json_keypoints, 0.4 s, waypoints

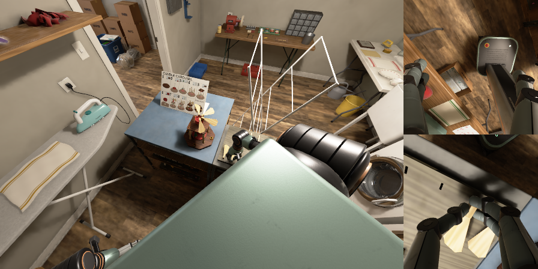R 284 -440 853, -4 5 -100, 49 87 2, 0, tips 0 -10 145, 12 6 146, -12 9 147. L 225 255 1012, 1 4 -100, -3 -100 -4, 126, tips 0 75 145, 12 -74 147, -12 -74 147. Base. Camera 108 -45 1685, 45 -35 -82, -61 -79 0
{"right": {"points": [289.5, -446.1, 973.0, 279.3, -448.8, 853.0, 289.3, -431.0, 853.5], "thumb": [0.0, -10.1, 144.9], "index": [11.5, 5.6, 145.5], "middle": [-11.5, 9.3, 146.6]}, "left": {"points": [224.3, 250.3, 1131.4, 223.0, 182.4, 1008.4, 226.9, 328.3, 1014.6], "thumb": [0.0, 75.1, 145.4], "index": [11.5, -74.1, 146.5], "middle": [-11.5, -74.1, 146.5]}, "base": [0.0, 0.0, 0.000]}

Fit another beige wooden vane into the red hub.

{"right": {"points": [289.0, -446.0, 987.9, 278.9, -448.5, 867.9, 288.7, -431.1, 868.4], "thumb": [0.0, -3.4, 142.0], "index": [11.5, 2.4, 144.2], "middle": [-11.5, 2.0, 143.8]}, "left": {"points": [224.5, 250.5, 1131.4, 223.0, 182.4, 1008.5, 227.0, 328.3, 1014.4]}}
